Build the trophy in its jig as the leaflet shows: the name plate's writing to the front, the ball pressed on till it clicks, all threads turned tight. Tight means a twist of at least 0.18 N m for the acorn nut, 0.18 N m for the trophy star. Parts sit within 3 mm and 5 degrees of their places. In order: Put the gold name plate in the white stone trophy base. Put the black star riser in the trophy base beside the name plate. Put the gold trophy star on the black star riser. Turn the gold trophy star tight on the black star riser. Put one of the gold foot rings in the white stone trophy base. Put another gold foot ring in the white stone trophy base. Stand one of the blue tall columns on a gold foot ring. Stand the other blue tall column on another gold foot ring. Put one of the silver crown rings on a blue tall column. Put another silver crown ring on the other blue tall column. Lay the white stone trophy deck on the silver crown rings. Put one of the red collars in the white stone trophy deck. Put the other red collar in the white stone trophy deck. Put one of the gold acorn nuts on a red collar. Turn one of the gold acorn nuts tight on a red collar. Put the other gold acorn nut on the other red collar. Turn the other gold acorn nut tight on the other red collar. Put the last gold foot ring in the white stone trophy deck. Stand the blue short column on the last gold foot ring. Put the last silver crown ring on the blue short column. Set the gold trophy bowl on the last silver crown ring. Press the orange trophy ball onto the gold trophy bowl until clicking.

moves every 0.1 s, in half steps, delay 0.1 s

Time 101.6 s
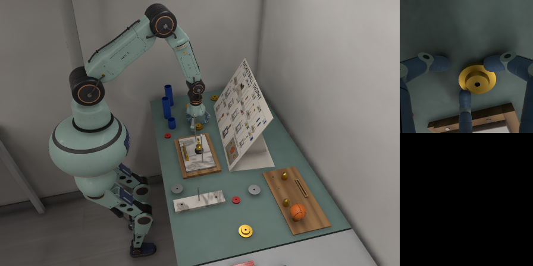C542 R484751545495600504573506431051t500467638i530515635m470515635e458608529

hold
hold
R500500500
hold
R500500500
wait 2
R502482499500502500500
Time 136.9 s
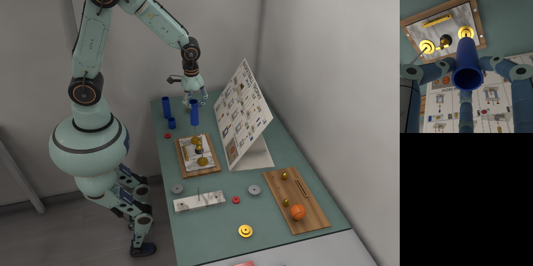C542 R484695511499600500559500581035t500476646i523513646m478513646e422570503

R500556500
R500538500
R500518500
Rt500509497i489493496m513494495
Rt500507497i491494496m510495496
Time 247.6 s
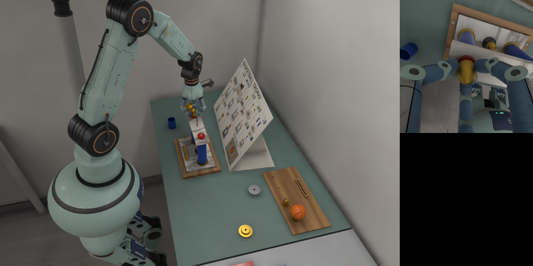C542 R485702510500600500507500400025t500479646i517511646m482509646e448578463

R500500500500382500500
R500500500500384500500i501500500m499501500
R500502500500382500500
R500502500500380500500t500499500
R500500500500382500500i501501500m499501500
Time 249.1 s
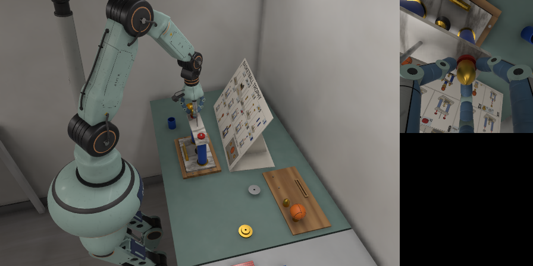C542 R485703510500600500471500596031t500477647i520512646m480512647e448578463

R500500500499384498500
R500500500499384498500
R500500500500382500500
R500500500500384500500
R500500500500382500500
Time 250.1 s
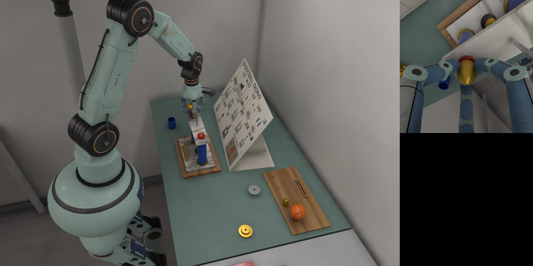C542 R485703510500600500423500436024t500481647i518510647m483510647e448578463

Rt500508495i490493494m511494493
Rt500509495i489493494m513494493
R500498500500504500500m512494494
R500498500500526500500t500508497
R500498500500552500500t500507497i491495496m509495495
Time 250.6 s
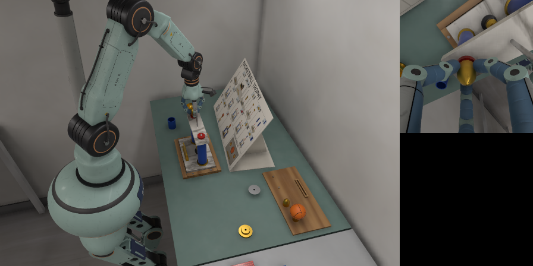C542 R485703510500600500422500438021t500482645i517509646m485509646e448578463

R500498500500582500500t500505498i493497497m507496497
R500498500500604500500
R500498500500616500500t500506498i492496497
R500498500500618500500t500507497i491496496m509494495
R500498500500618500500t500508496i490495495m510494494
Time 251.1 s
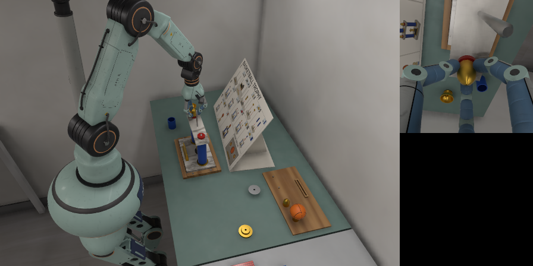C542 R485703510500600500402500522021t500481646i517509646m484509646e448578463

R500498500500618500500t500509496i489494495m511493494
R500498500500616500500
R500498500500618500500i489495495
R500498500500618500500
R498498501500620500500
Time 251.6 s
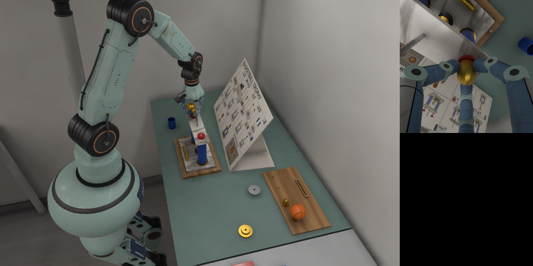C542 R485703510500600500477500597021t500482646i517509646m485509646e448578463

R498498501500618500500
R500498500500620500500
R500498500502618499500
R498498501502618499500
R498498501501616502500
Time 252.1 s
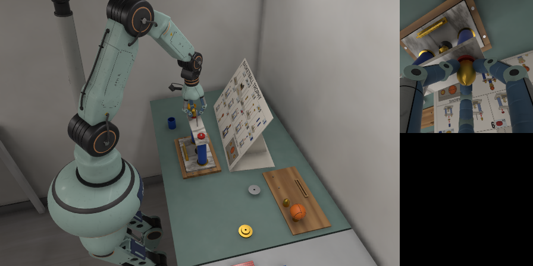C542 R485703510500600500578500562021t500482646i516509646m484509646e448578463

R500498500501616502500
R500498500500616500500
R500498500500616500500
R500498500500620500500
R500498500500620500500
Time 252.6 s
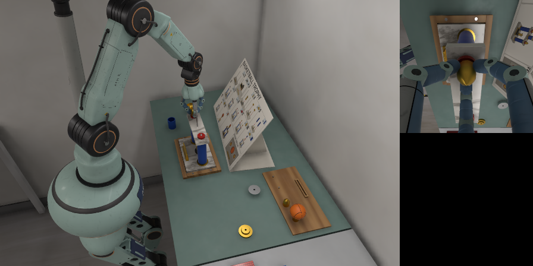C542 R485703510499600500590500457021t500482646i516509646m484509646e448578463

R500498500500616500500
R500498500500616500500
R500498500500616500500
R500498500500614500500i491494495m511494494
R500498500499594498500
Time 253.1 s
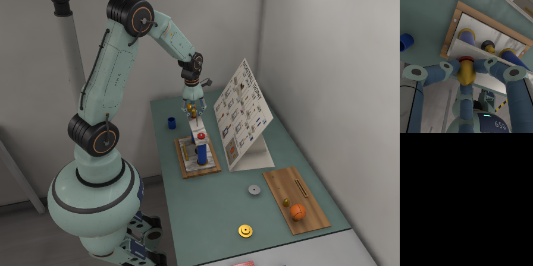C542 R485703510499600500501500400021t500482646i516509646m484509646e448578463

R500498500499564498500t500506498i493495497m509495496
R500498500500510500500t500502499i497499499m503498499
R500496500500460500500t500499500i501501500m499500500
R500498500500420500500t500497500i502502500m497502500
R500500500500396500500
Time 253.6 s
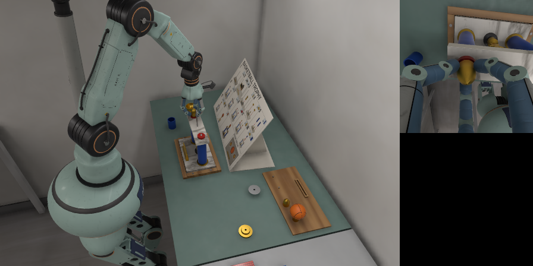C542 R485703510500600500487500401023t500481646i517511646m483509647e448578463

R500500500500384500500
R500500500500382500500i501500500m499501500
R500500500500382500500t500499500i501500500m499501500
R500500500500382500500i501500500
R500500500500382500500t500498500i501500500
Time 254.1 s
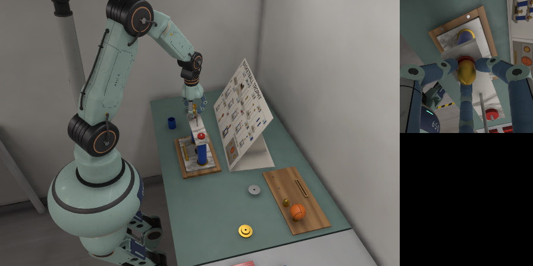C542 R485703510500600500582500443028t500478646i519511646m481511646e448578463

R500500500500380500500m499500500
R500500500500382500500
R500500500500384500500
R500500500499380498500
R500500500499380498500
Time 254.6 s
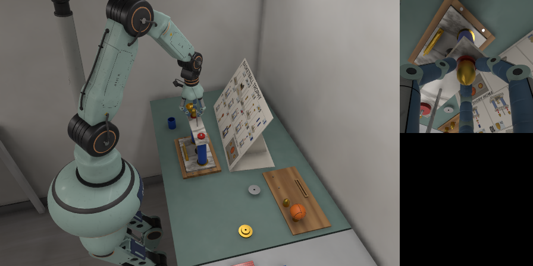C542 R485703510500600500587500549030t500477646i520511646m480511646e448578463

R500500500498382501500
R500502500498386501500
R500502500500384500500
R500500500500384500500
R500500500500384500500
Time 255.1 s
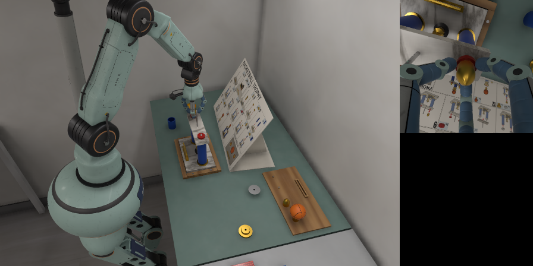C542 R485703510500600500493500600030t500477646i520511646m480511646e448578463

R500500500500382500500
R500500500499384498500
R500500500499382498500
R500500500500384500500
R500500500500384500500
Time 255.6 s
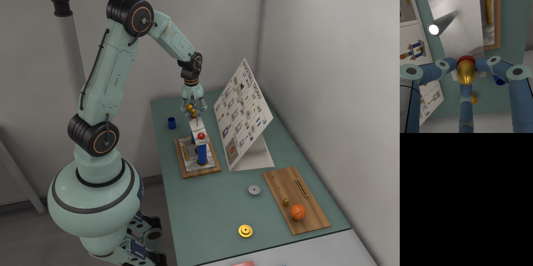C542 R485703510500600500407500537030t500477646i520511646m480511646e448578463

R500500500500382500500
R500500500500386500500
R500500500500410500500
R500500500500434500500
R500500500500464500500
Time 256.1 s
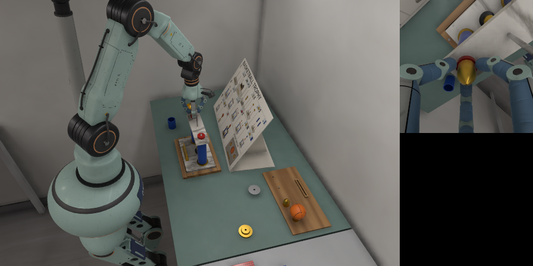C542 R485703510500600500418500443030t500477646i520511646m480511646e448578463

hold
hold
hold
Rt500501500i498499499m502499499
Rt500508497i489494495m511494495
Rt500501499i497499499m503499499
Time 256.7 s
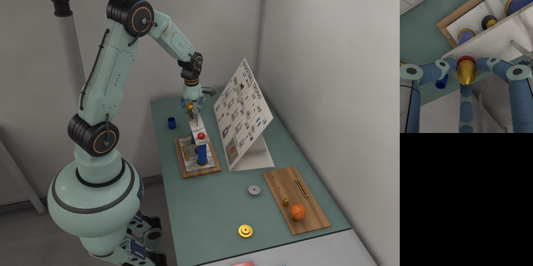C542 R485703510500600500424500435029t500477646i519511646m481511646e448578463

Rt500509497i488493495m511494495
Rt500515493i479488488m520489489
Rt500520490i475486483m525486484
Rt500518490i475486483
hold
R500500500500522500500t500517491m523487485
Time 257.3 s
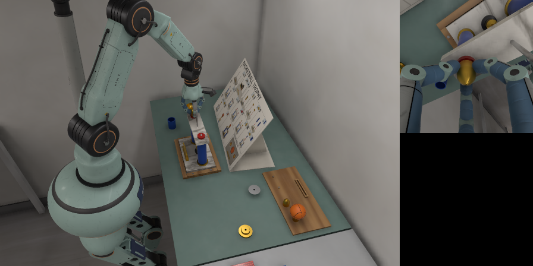C542 R485703510500600500424500435019t500482644i516509645m485509644e448578463

R500500500500560500500
R500500500500586500500
R500500500500596500500
R500500500500596500500
R500500500500596500500
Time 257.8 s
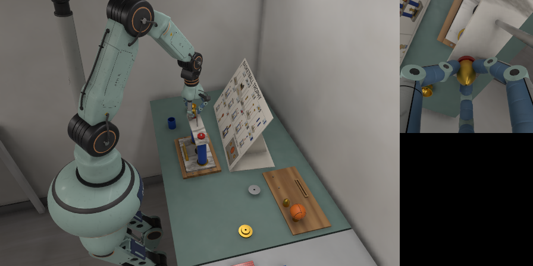C542 R485703510500600500401500486019t500482644i516508645m485509644e448578463

R500500500500596500500
R500500500500596500500
R500500500500596500500
R500500500500596500500
R500500500500598500500
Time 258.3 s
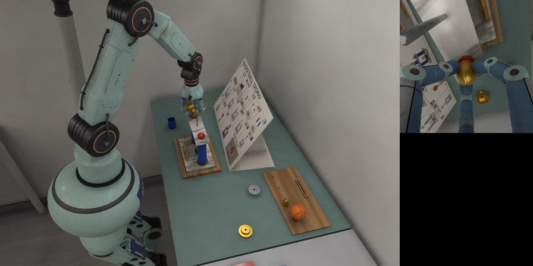C542 R485703510500600500428500570019t500482644i515508645m485508644e448578463

R500500500500596500500
R500500500500588500500
R498498501500574500500
R497498499500566500500i475488484
R499500498502564499500
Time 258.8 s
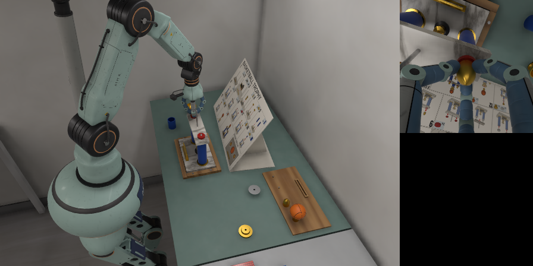C542 R485703510500600499505501600019t500482644i515508645m485508644e448578463

R500500500502564499500
R498498501501564502500
R498498501501562502500
R500500500500562500500
R498500501500564500500
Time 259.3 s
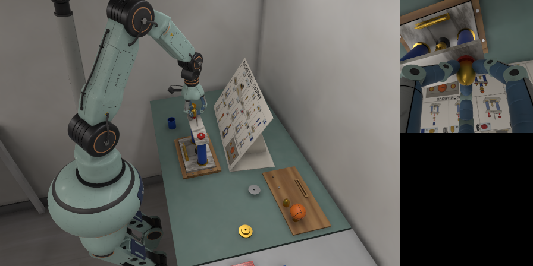C542 R485703510500600500561500579019t500482644i515509645m485509644e448578463

R498498501500562500500t500514493i479490487m520489487
R500498500500562500500t500515492i478489486m521488486
R498500501500564500500t500517491i475488484m523486484
R498500501500564500500
R500498500500564500500
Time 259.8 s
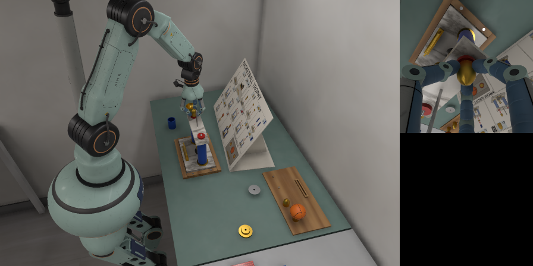C542 R485703510500600500595500531019t500482644i516508645m485509644e448578463

R498498501500562500500i474489483m522485484
R498500501500564500500
R500500500500556500500i473492483m521482484
R500498500500538500500m519479484
R500498500502526499500i472494484m518478484
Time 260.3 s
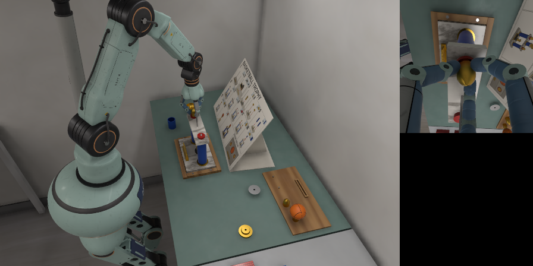C542 R485703510500600499597500474020t500482644i517505644m488513644e448578463

R500498500502522499500
R500498500500520500500i471496484m517477484
R500498500500520500500
R500498500500522500500i471497484m517476484
R500498500500522500500
